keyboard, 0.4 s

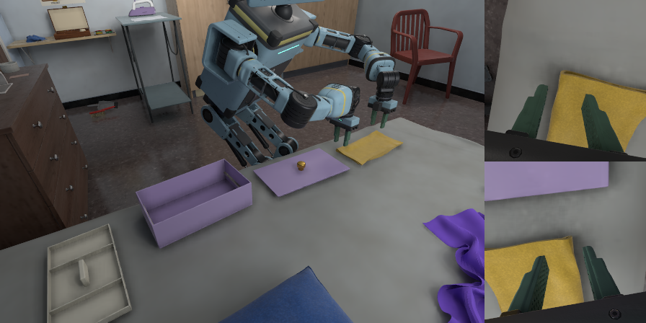R 392 611 1060, 0 100 -1, -55 1 84, 40. L 601 604 1194, -1 100 -1, 54 0 -84, 40. Base. Camera 1220, -3 55 84, 100 6 0

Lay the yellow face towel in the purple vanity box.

R> a1 r8 s1 L> d1 r8
